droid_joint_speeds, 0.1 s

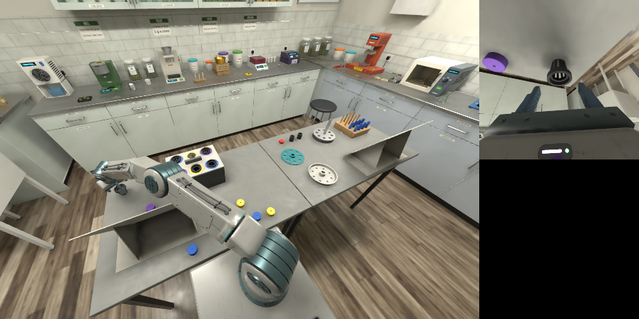R joints -29 76 27 41 -43 38 28, 728 488 932, 47 26 -85, -49 87 0, 75. Torso joints 609. Base. Camera -3 116 1623, 64 -30 -71, -42 -91 0

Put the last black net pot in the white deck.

[-0.04, 0.17, 0.02, -0.24, 0.02, 0.04, -0.09, 0.31, -0.001, 0.000, 0.000, 0.00]
